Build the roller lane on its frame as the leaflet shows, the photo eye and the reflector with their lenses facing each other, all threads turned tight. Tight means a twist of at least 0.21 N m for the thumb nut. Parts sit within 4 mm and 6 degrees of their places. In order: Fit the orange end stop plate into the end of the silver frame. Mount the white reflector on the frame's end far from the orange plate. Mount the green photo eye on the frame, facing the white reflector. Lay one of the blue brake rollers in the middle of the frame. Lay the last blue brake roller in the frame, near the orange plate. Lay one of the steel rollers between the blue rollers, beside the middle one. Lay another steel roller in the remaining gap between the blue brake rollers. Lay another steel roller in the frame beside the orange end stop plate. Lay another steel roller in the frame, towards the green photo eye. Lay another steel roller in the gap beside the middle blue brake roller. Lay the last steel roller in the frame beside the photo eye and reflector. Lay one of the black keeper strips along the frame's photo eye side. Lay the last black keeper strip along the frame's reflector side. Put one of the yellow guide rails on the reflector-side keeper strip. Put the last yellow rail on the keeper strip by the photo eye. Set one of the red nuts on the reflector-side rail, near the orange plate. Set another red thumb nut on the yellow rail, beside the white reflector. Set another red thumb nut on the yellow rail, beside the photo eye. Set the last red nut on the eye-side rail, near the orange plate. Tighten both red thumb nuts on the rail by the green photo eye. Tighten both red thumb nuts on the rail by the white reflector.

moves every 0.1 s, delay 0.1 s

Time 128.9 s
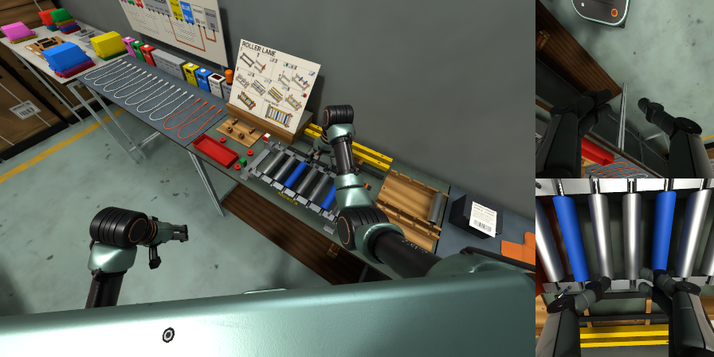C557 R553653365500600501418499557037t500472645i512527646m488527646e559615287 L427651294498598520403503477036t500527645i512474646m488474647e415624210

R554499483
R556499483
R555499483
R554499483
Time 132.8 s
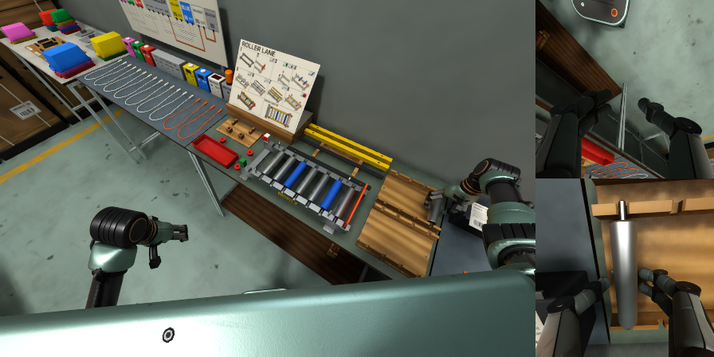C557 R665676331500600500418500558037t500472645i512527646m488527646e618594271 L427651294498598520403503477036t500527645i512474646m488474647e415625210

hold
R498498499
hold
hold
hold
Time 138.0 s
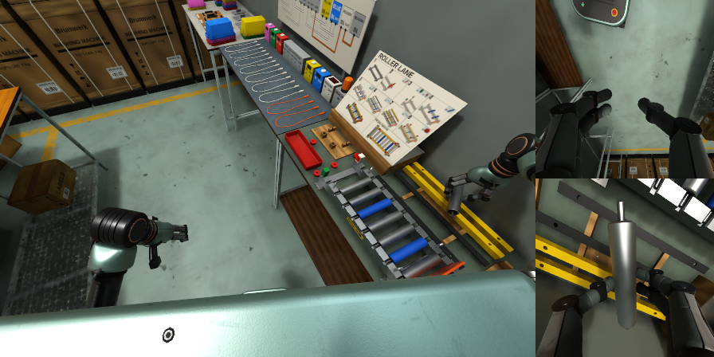C557 R665651331500600500418500558025t500479644i512521646m488521646e628584260 L427651294498598521403503477036t500527645i512474646m488474647e415624210

hold
hold
hold
hold
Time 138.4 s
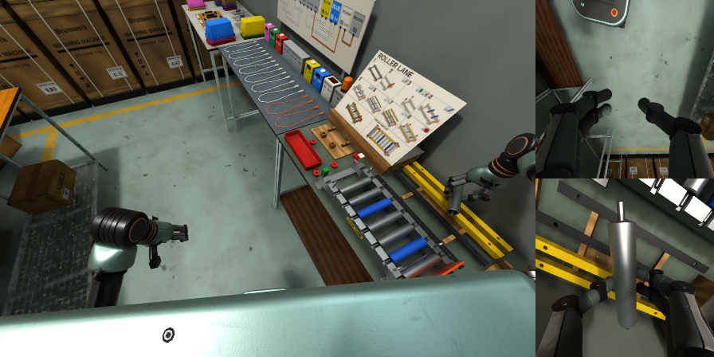C557 R664651331500600500418500558025t500479644i512521646m488521646e628584260 L426651294498598520403503477036t500527645i512474646m488474647e415625210

hold
R496498500
R480498506500503500500
R462498514500506500500
R452498518500507500500
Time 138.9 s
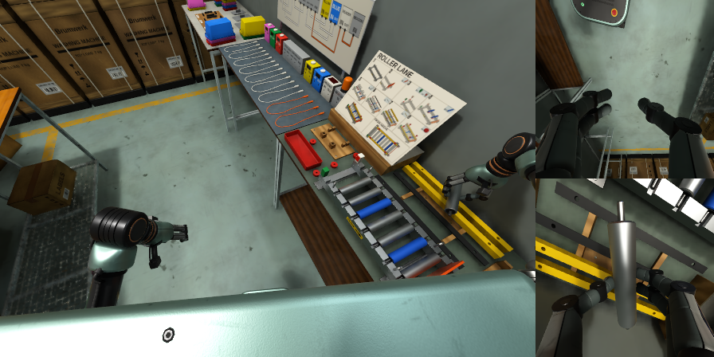C557 R661651333500600501419499559025t500479644i512521646m488521646e628585260 L426651294498598521403503477036t500527645i512474646m488474647e415625210

R449497520500508500500
R446498521500508500500
R447498520500508500500
R447498520500508500500
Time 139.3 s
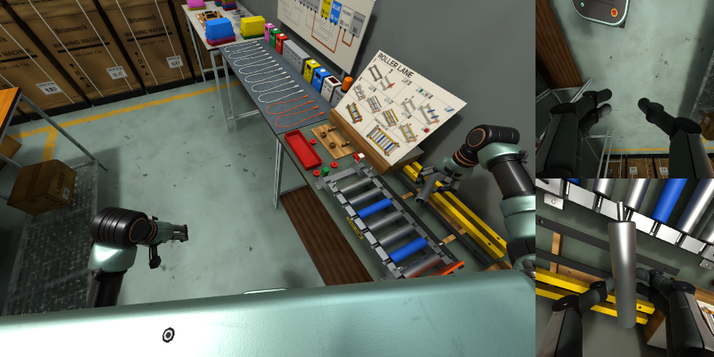C557 R641651341500600500426500568025t500479644i512521646m488521646e622593263 L426651294498598520403503477036t500527645i512474646m488474647e415625210

R448498520500508500500
R447498521500509500500
R447498521500508500500
R448498520500508500500
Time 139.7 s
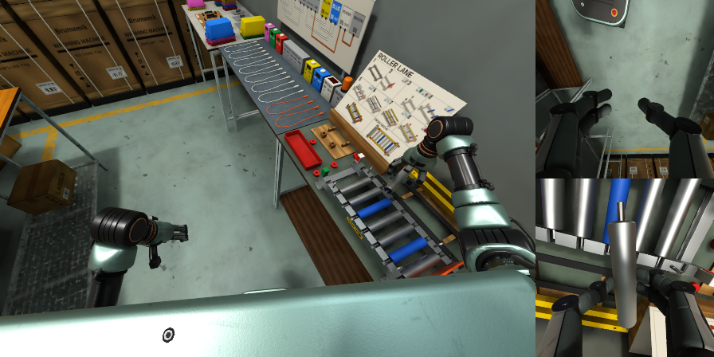C557 R618651350500600500436500576025t500479644i512521646m488521646e610603272 L426651294498598520403503477036t500527645i512474646m488474647e415625210

R448498520500508500500
R447498520500508500500
R449500519500508500500
R453507518501508500500
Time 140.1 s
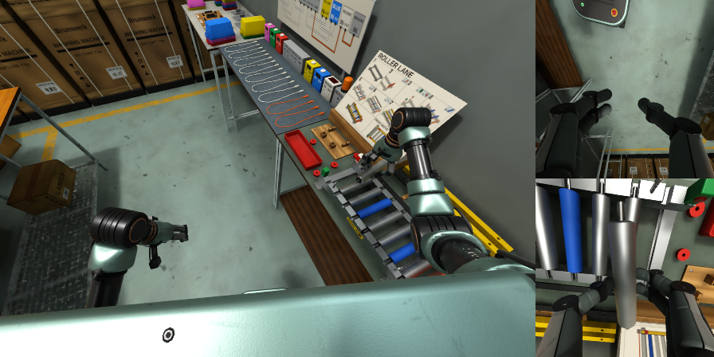C557 R596651360500600500445500584025t500479644i512521646m488521646e592610282 L427651294498598520403503477036t500527645i512474646m488474647e415625210

R461515515501508500500
R478524508500506500500
R493529501500504500500
R500524498
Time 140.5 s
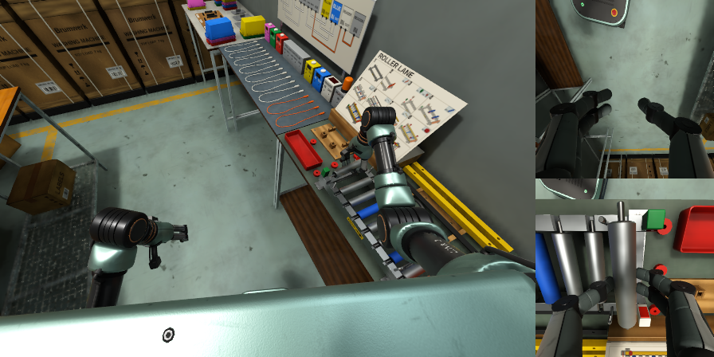C557 R581657366501600500455500589025t500479644i512521646m488521646e579612288 L427651294498598520403503477036t500527645i512474646m488474647e416624209

R501513498501501501500
R500505498
hold
R499498499
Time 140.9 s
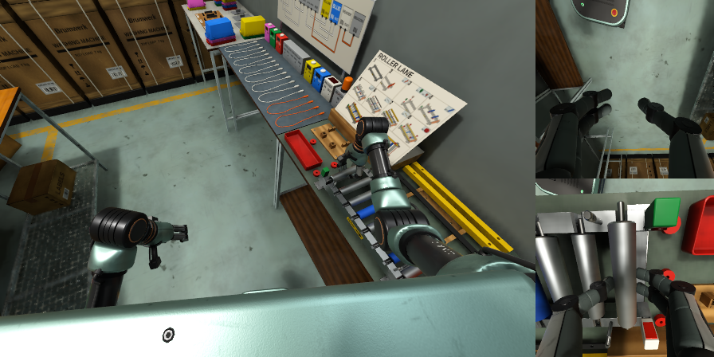C557 R580665366500600500457500590025t500479644i512521646m488521646e577613286 L427651294498598520403503477036t500527645i512474646m488474647e415624209

hold
hold
hold
R501498499
hold
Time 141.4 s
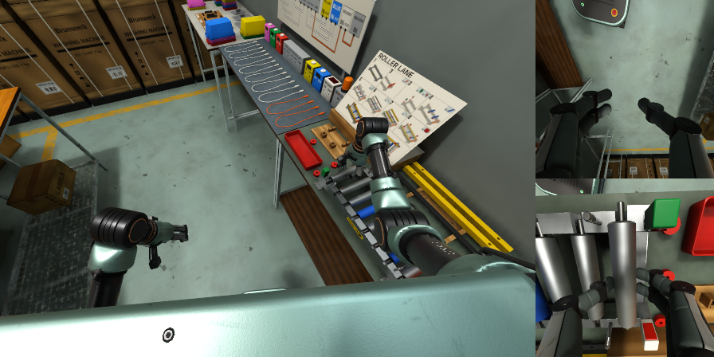C557 R580665366500600500457500590025t500479644i512521646m488521646e577613286 L427651294498598520403503477036t500527645i512474646m488474647e415624210

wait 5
R500499499
hold
R501499500
R503499500500501499500
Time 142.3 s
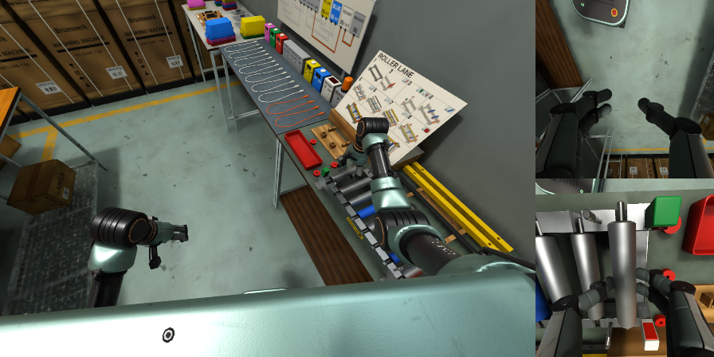C557 R581665366500600500457500590025t500479644i512521646m488521646e577613287 L427651294498598520403503477036t500527645i512474646m488474647e415624210

R505500500
R506500500500502500500
R506501500
R503503499
